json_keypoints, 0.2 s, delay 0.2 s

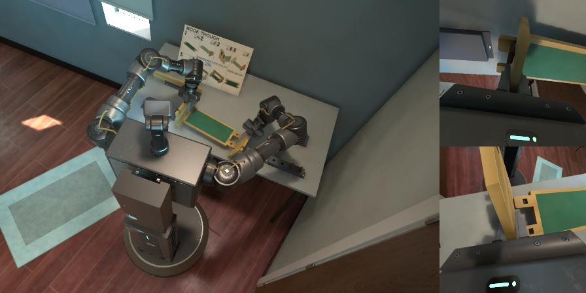R 438 -272 67, -53 41 -74, 18 91 37, 12. L 503 65 91, -37 0 -93, -19 -98 8, 12. Base. Camera -431 -278 1569, 47 6 -88, 32 -94 10
{"right": {"points": [501.7, -320.9, 156.4, 435.1, -286.5, 61.4, 440.8, -257.6, 73.1]}, "left": {"points": [548.0, 65.2, 202.4, 500.0, 49.7, 92.3, 506.1, 80.7, 89.9]}, "base": [0.0, 0.0, 0.000]}

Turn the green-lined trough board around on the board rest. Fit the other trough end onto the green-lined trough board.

{"right": {"points": [503.1, -317.7, 165.4, 436.3, -281.4, 72.0, 440.1, -262.5, 78.9]}, "left": {"points": [548.2, 66.3, 203.8, 500.9, 55.1, 93.6, 504.7, 74.8, 91.8]}}
